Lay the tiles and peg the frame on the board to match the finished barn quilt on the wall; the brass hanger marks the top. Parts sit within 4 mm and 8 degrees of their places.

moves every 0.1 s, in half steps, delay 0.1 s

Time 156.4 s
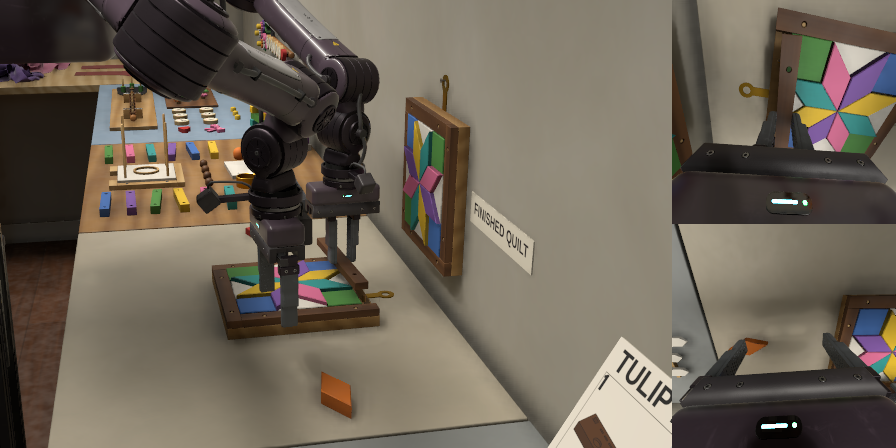C519 R481624532500600500470500595110e462527466 L504635601500600500404500472021e463526649

L502504498498504500500
hold
hold
L498498502
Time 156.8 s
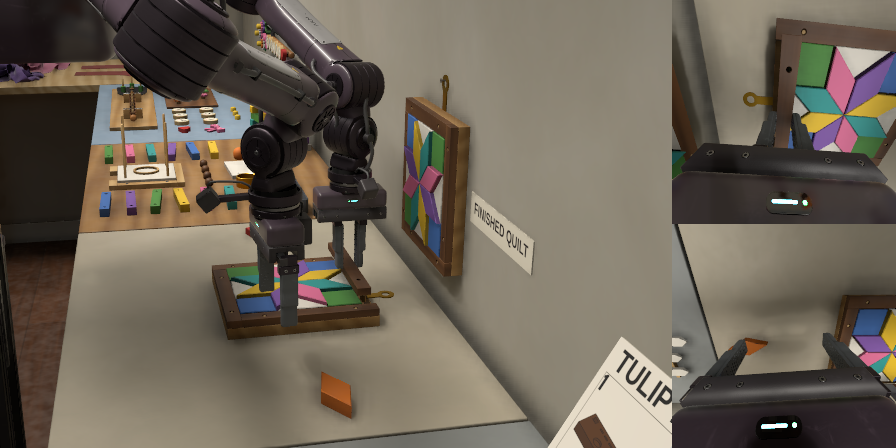C519 R481624532500600500470500595110e462527466 L506636600500600500402500478021e464526646

hold
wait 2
L495498503
L495498505
hold
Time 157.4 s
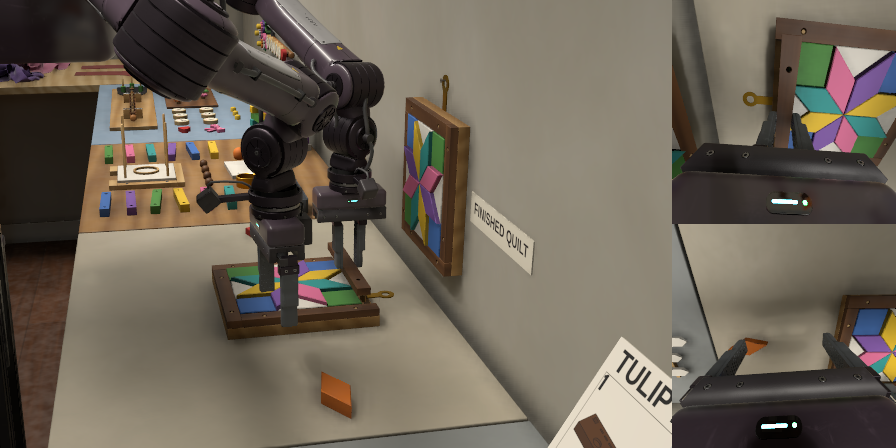C519 R481624532500600500470500595110e462527466 L506636600500600500403500478021e464526646

hold
hold
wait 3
L505498503
L511500506
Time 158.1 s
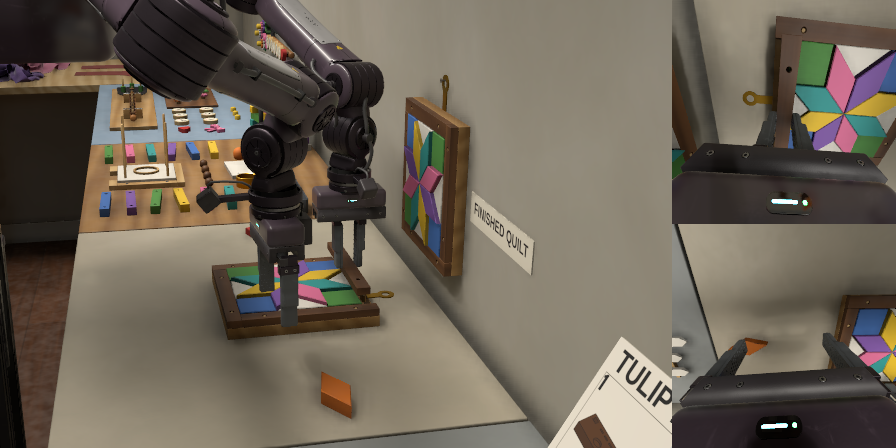C519 R481624532500600500470500595110e462527466 L506636600500600500403500478021e463526647

L513500507
L511500506
hold
L500500502
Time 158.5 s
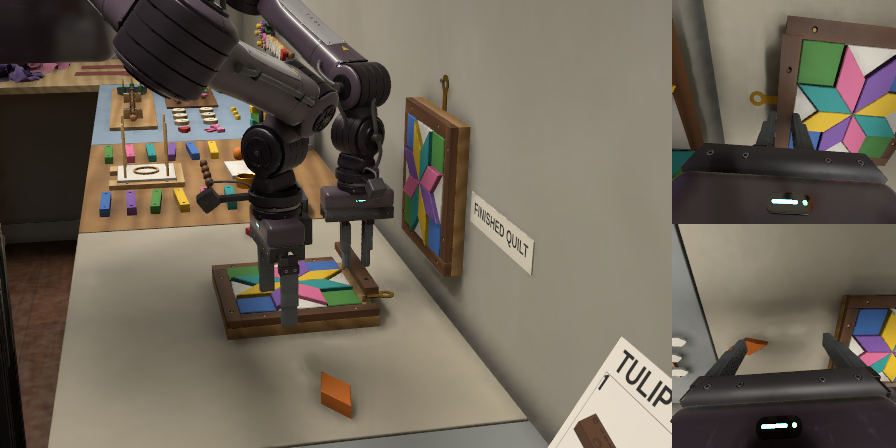C519 R481624532500600500470500595110e462527466 L509636601500600500403500478021e464526645

hold
L498502502
L498510502
L496516501
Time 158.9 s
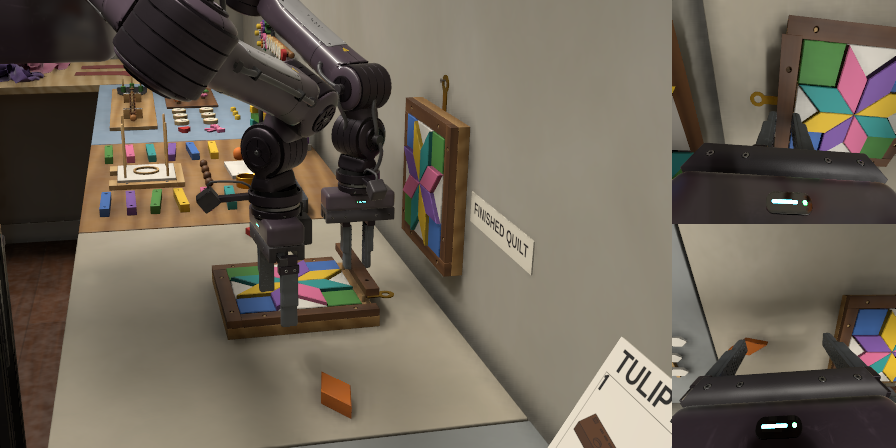C519 R481624532500600500470500595110e462527466 L509638601500600500403500478021e464527644

L496512501
L493506503
L493502503
hold
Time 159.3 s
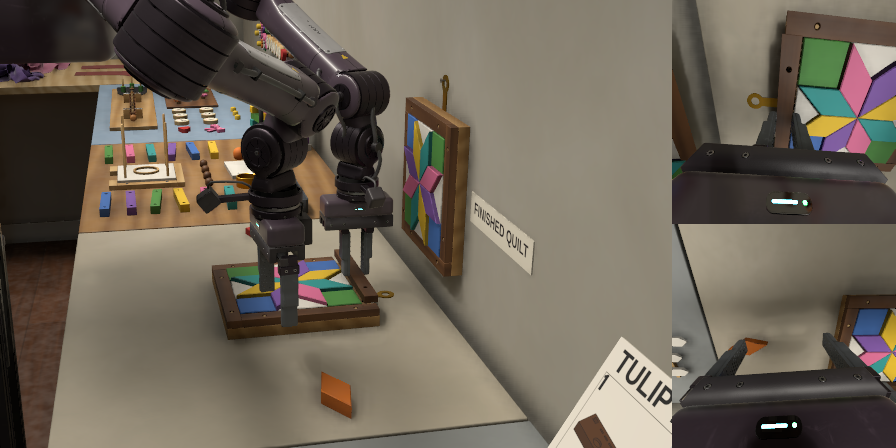C519 R481624532500600500470500595110e462527466 L509640601500600500403500478021e463528643

L496500499
L494500499
L494498499
L498498500
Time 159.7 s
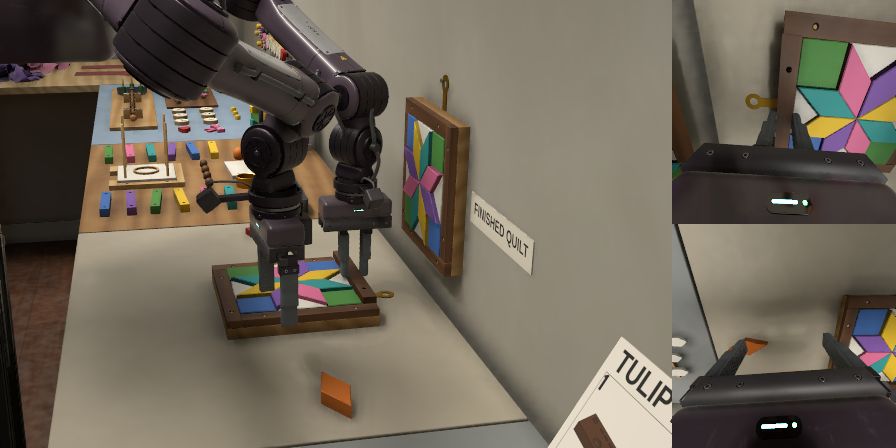C519 R481624532500600500470500595110e462527466 L508640601500600500403500478021e463529643

L498502500
L496504501
L498504502
L498500502
